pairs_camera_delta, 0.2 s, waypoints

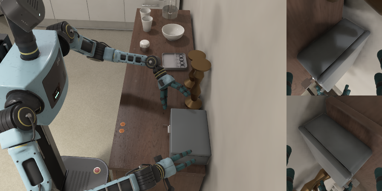R 138 268 1077, 61 -5 79, -68 47 56, 112, tips 19 -66 131, 19 81 124, -19 68 130, -19 -68 131. L 163 22 1314, 51 85 -8, 69 -47 -56, 112, tips 18 66 131, 19 -83 123, -19 -70 130, -19 68 130. Camera 1052, 0 -69 -72

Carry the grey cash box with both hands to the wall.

R: position x=-63 y=-34 z=-52 rotation rx=+0.2 ry=-0.6 rz=-0.6 grip=-1 thumb thumb_x=+0 thumb_y=+1 thumb_z=+0 index index_x=+0 index_y=-14 index_z=+6 middle middle_x=+0 middle_y=-1 middle_z=+0 ring ring_x=+0 ring_y=+1 ring_z=+0 | L: position x=-60 y=-57 z=-29 rotation rx=-0.2 ry=+0.4 rz=+0.2 thumb thumb_x=+0 thumb_y=+0 thumb_z=+0 index index_x=+0 index_y=+16 index_z=+8 middle middle_x=+0 middle_y=+3 middle_z=+1 ring ring_x=+0 ring_y=-1 ring_z=+0
